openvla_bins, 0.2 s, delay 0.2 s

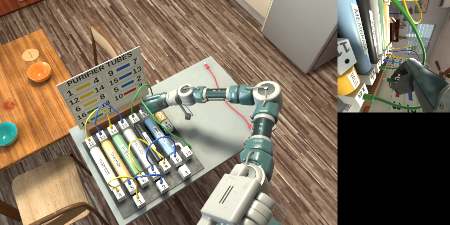R -111 -36 1377, -62 -16 77, -71 52 -47, 0, tips 15 37 124, 16 59 125, 7 45 63, -10 42 56, -22 42 51. Base. Camera 2092, -1 -50 -87

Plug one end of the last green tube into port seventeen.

128 128 128 128 128 128 0 128 128 128 128 128 128 128 128 128 128 128 128 128 128 128 128 128 128
